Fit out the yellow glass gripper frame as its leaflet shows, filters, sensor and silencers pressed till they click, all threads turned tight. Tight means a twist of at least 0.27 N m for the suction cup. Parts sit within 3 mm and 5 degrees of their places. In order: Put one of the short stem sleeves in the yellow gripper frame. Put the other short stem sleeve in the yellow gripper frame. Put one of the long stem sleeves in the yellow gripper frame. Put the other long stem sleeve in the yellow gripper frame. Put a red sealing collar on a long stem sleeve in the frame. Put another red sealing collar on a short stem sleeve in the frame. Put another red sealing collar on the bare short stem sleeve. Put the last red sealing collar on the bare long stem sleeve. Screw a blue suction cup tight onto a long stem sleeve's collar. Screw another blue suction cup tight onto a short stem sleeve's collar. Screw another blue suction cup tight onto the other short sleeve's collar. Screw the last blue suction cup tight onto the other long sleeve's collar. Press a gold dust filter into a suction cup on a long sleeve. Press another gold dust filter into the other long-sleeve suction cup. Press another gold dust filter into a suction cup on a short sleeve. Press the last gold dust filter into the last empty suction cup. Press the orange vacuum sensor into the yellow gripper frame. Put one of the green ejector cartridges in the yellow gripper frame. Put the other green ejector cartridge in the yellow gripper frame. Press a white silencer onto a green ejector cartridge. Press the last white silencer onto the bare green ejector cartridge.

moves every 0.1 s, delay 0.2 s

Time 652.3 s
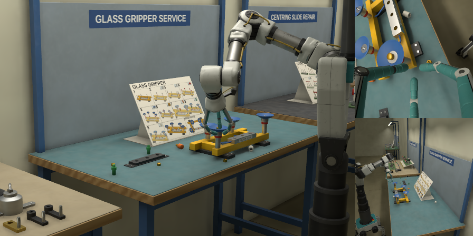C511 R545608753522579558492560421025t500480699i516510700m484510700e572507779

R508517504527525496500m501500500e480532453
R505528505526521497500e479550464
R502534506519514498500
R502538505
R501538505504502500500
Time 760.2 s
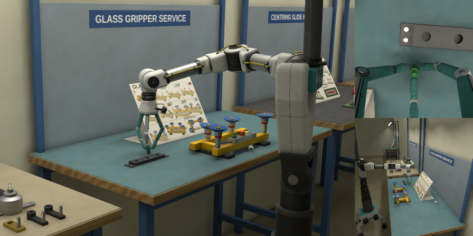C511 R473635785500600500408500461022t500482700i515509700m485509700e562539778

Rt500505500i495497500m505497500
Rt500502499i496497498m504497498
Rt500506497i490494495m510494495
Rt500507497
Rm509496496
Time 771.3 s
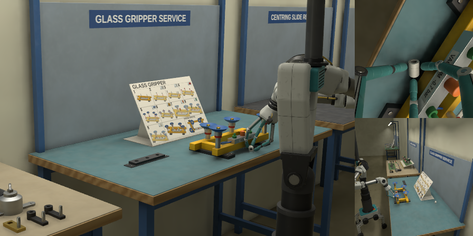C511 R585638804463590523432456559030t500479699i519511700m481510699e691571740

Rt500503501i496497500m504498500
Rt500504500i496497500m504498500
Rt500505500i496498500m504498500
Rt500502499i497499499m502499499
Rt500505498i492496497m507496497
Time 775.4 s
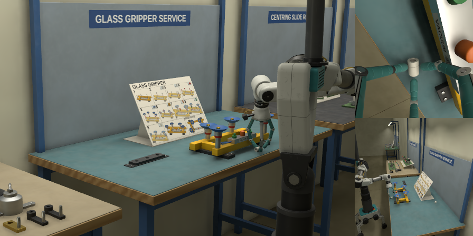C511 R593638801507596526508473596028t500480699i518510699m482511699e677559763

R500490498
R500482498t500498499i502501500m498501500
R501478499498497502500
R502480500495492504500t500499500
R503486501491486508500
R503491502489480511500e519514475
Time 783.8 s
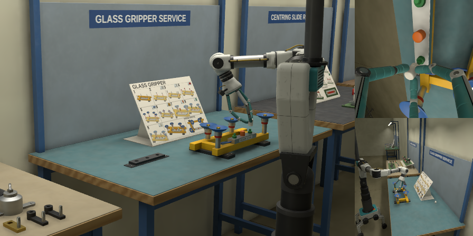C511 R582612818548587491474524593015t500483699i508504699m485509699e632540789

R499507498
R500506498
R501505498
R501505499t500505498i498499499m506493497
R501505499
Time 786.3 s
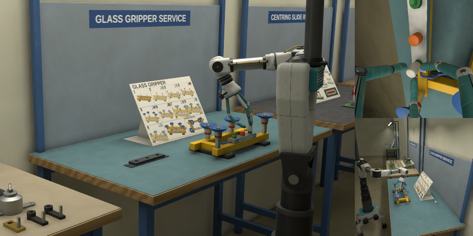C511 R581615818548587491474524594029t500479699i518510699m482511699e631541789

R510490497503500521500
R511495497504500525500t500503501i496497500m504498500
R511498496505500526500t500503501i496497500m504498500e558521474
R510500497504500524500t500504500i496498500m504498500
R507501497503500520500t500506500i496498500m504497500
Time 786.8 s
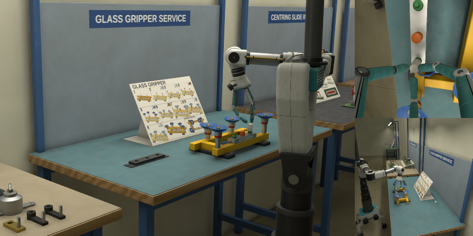C511 R583611818523597496469511594020t500483699i513508699m486508699e648544784

R505500498502500513500t500506500i496498500m504497500
R502499498t500505500i496498500m504497500
R500501498t500505500i496498500m504498500
R500504498t500505500i496498500m504498500
R501506498t500505500i496497500m504498500
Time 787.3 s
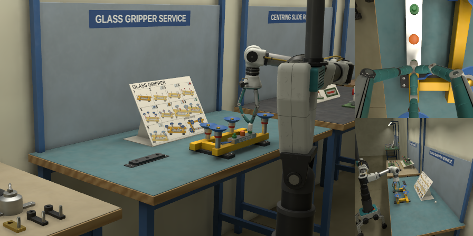C511 R584612818500600500468500595004t500491700i507504699m492504699e664551775

R501506499t500504500i496498500m504498500
R501509499t500511495i487492494m513492494
R501511499t500525488i470482483m529483483
R501512499t500536480i456474470m543475471
R502510499t500536481
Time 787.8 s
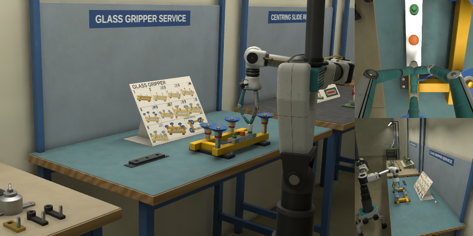C511 R583613817500600500468500595000t500495699i504503699m495503699e665550774

hold
Rt500534482
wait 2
R503500499
R503489499
R502474499
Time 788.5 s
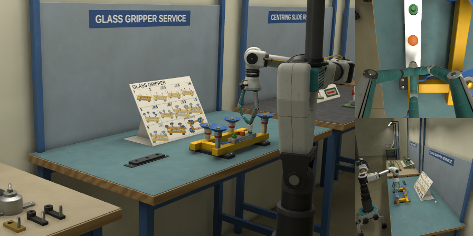C511 R583614817499600501468499595000t500497698i503503698m496502698e665550774

R500460498e495501503
R499459497
R500466497500500500500
R500479498
hold
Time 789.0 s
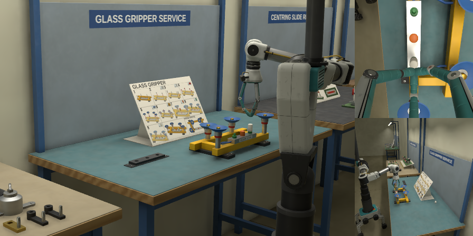C511 R584604818500600500468500595000t500497698i503503698m496503698e663551775

Rt500530484i462476475m539478475
Rt500523489i471482483m530483483
Rt500514494i480488490m520489490
Rt500506498i490494496m510495496
Rt500501500i497498499m503499499 B500499500
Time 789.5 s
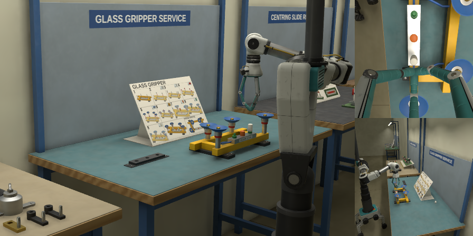C511 R584599818500600500468500595000t500497698i503504698m496503698e662550776

B500495500
Rt500502499 B499489500
B498482500
B498475499
B498469499
R502500501 B498465499
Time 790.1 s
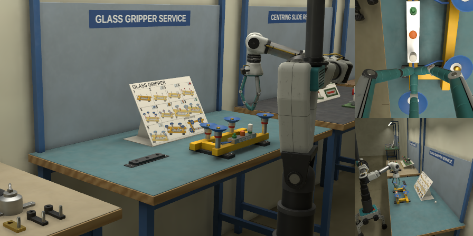C511 R585598821500600500468500595000t500495699i505504699m494504699e665550780

Rt500497501i501501501m499502501 B498461499
Rt500500501i499500501m501500501 B497456499
Rm502500501 B497452499
Rt500503500i498498500m503499500 B496448499
Rt500511495i484490492m516491492 B496445499
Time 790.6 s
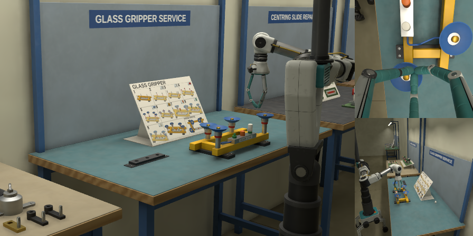C511 R596599839500600500468500595001t500493699i505505700m494504700e675550797

Rt500524488i467481481m532482481 B496442499
Rt500528485i463479476m536480477 B496440498
Rt500518491i473485485m526485486 B496438498
Rt500508497i484490492m515491493 B496438499
Rt500499501i495496498m504497498 B496438499
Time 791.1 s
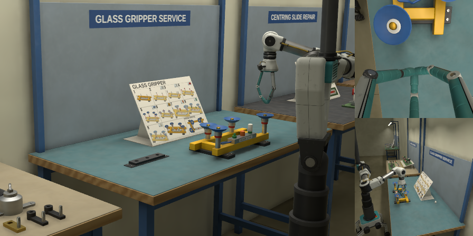C511 R611599867500600500469500595000t500498697i503504699m496504699e690550824

Rt500499500i497497498m503498498 B495438498
B496439498
B496441499
B496443499
Rt500502500 B496446499
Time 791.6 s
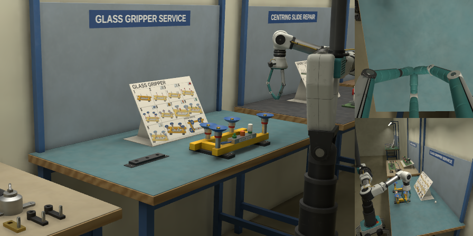C511 R629599897500600500469500595000t500494698i505503699m495503699e707550854

B497449499
Ri495497498 B497453499
Rt500503499 B497457499
B497462499
B498467499
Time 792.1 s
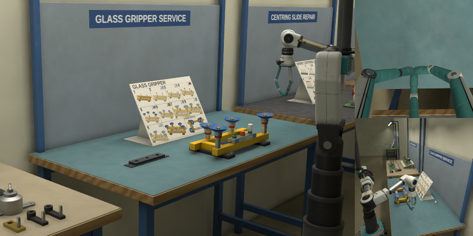C511 R644599923500600500470500595000t500494698i505503699m495503699e721550880

B498472499
B498478499
B499484500
B500491500
B500496500
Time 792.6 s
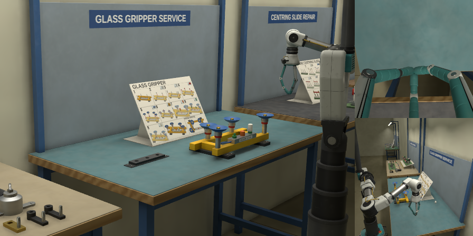C511 R653599939500600499470500595000t500494698i505503699m495503699e730550895

hold
Rm505498498
hold
Ri494497498
hold
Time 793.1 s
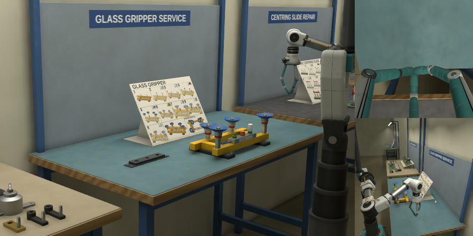C511 R654598940500600500470500595000t500494698i505503699m495503699e731550897

hold
hold
hold
R490501498500499501500
R478505498499498503500
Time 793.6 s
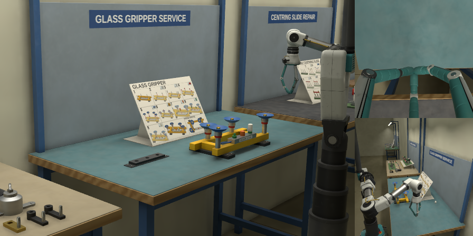C511 R654599940500600500470500595000t500494698i505503700m495503699e732550897

R463509497498497505500
R452513496498496507500
R444514496497494510500t500497500i500500499m500501499
R440515496497493512500t500488501i509506500m491506501
R438516496497492514500t500482501i515509500m485509501
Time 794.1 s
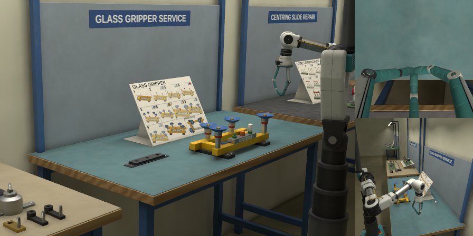C511 R640603940494600497466501594000t500494698i505503700m495503699e726547900

R438517496497491515500i515509501m486508501
R438517496497490516500i508504500
R438517496497490517500m498501500
R438517496498490518500
R438517496498491519500t500501500
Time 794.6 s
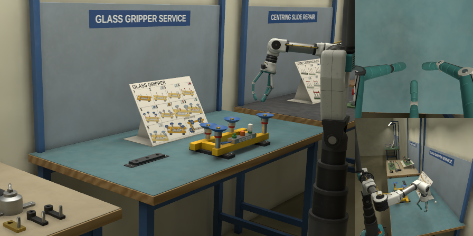C511 R612610939475596490454498589035t500476699i520513700m479513700e715543906

R439517497499491520500e470495509
R439518497499491520500e467496509
R438518497500491519500i500499500m501499499e462496509
R438518497500492519500e458499507
R437517497501492518500m500499500
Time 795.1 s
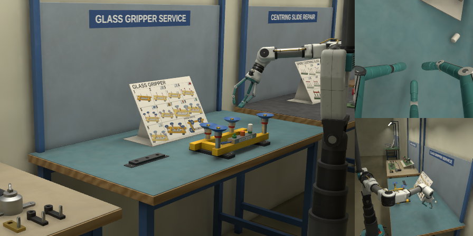C511 R583618938452586482444486581034t500477699i520512699m480512700e701540911

R438517496501493518500
R437517495501494517500
R438518496501495515500
R440517496501496513500
R444516495501496512500e446524493
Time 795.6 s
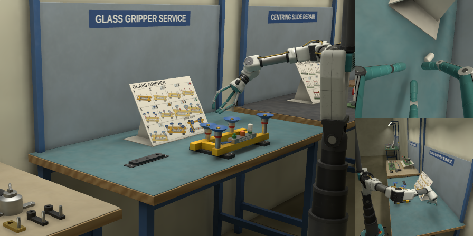C511 R554625937435572476440471575033t500477699i520511699m480511700e681542913

R454513495501497509500
R466509496501499506500
R481504497501500504500
R492500498501500502500
hold
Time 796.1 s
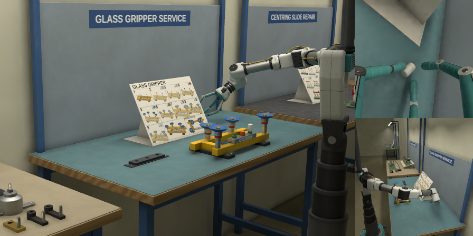C511 R532631936427562473441462571033t500477699i520511699m480511700e660550911

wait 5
R501497499
hold
hold
R500504496500502500500
R498511495500503500500
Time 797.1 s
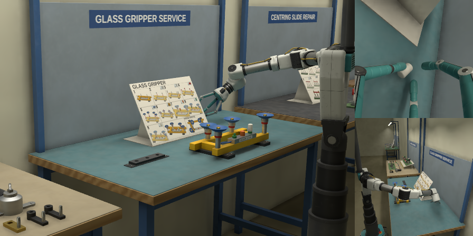C511 R531631936426562473442461571033t500477699i520511699m480511700e658551911

R498517494
R499517496
R500512497500501500500
hold
R501500498
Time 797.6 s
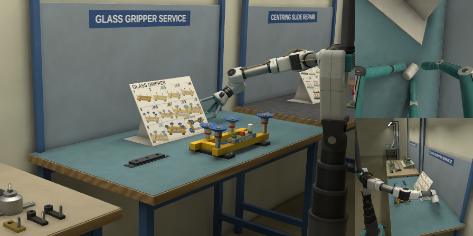C511 R530637935425562475443461573033t500477699i520511699m480511700e657554910

Rt500502500i498499500m503499500
Rt500504500i496498500m505498500
Ri496498500m505497500
Rt500504500i496498500m504497500
Rt500504500i496498500m504497500
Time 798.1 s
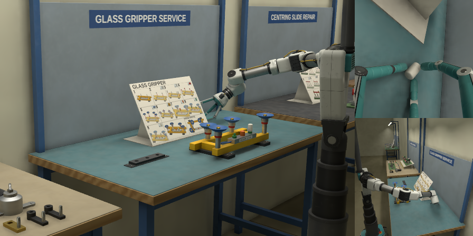C511 R530638935425562475444461573027t500480699i518510699m483510700e657555910

Rt500500501i496498500m501499500
Rt500498500i496498500
Ri496498500
Ri496498500
Ri496497500
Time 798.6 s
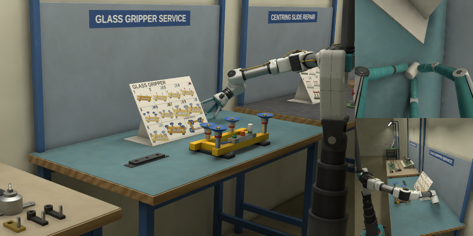C511 R530638935425562475444461573021t500480700i512507699m485509700e657555910

Rt500503499i496498498m505497498
Rt500505499i495497498m507496498
hold
Ri495497498m506496498
Rt500505498i493496497m507495497
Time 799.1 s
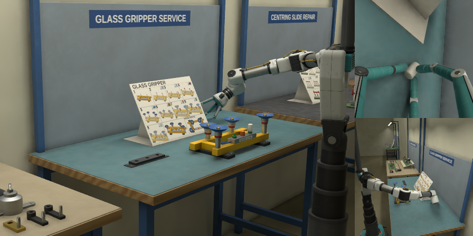C511 R530638935425562475444461573018t500481699i510506699m487508699e657555910

hold
hold
Rt500505499i494497498
hold
R501493498
R501484498
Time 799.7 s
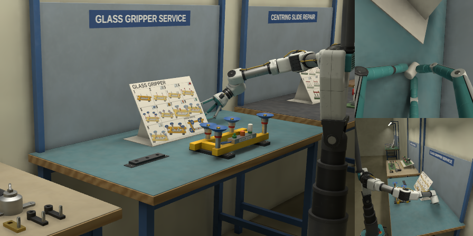C511 R530638935425561475444461573017t500481699i510505699m487508699e657555910

R502473497501500499500
R506465493501500497500e510477504
R513460485502500493500e518467505
R524461474502501488500e526458505
R534463465503501484500i497498499m505494498
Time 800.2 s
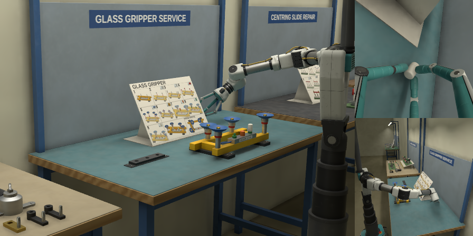C511 R531630934426563476443462573016t500481699i508505699m488508699e660550911

R540466459504502481500
R541468458504502480500t500506498i496498498m506494497
R541468457504502480500t500507498i495497498m508493497
R540468457504501479500t500508498i494496498m509493497
R539469456504501479500m509492496
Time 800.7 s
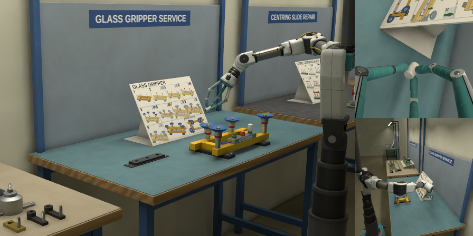C511 R547616919444580481437473572016t500481699i508505698m487508699e673532913

R536471453504502479500
R533474449504502479500i494497498
R528477444505502479500
R522481440505501479500
R515485437504501480500e462470488
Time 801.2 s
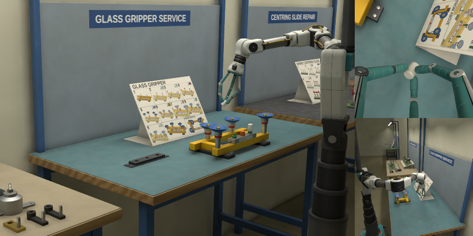C511 R564605900470594487433488573015t500481699i508504698m488507699e678523912

R509490434504501481500
R504493433504501483500
R498497432504501484500i495497498m508491497
R495500432504502485500e438478472
R492502432503502486500e437480467
